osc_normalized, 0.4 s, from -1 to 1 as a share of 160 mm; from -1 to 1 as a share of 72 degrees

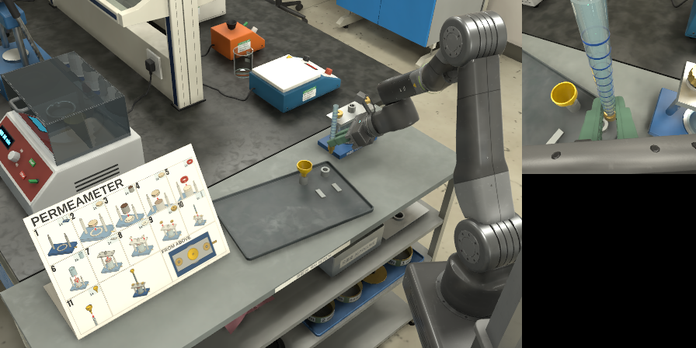R 548 259 120, 36 69 -63, 89 -46 0, 14. Base. Camera -779 572 1140, 76 -6 -65, -7 -100 1

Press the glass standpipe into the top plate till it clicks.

[0.331, -0.274, 0.403, 0.000, 0.003, -0.109, 1.00, 0.000, 0.000, 0.000]
